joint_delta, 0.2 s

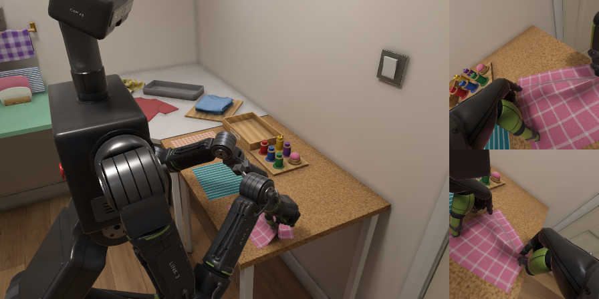R joints 6 14 -14 129 14 -93 21, 406 -146 49, -3 13 -99, 100 9 -2, 0, tips 15 39 124, 17 53 125, 6 45 63, -10 43 56, -22 42 51. L joints 23 9 -43 110 5 -92 49, 433 11 16, -9 -14 -99, -100 1 9, 67, tips 15 8 124, 15 -106 124, 6 -43 75, -10 -40 66, -22 -39 59. Torso joints 397. Base. Camera -23 -729 731, 36 77 -52, 90 -44 -1

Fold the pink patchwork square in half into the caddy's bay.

R500500500500500500500501t503527488i505474486m500500500r500500500l500500500 L501499501496502498499501t500500500i499496497m500500500r500500500l500500500 B500500500
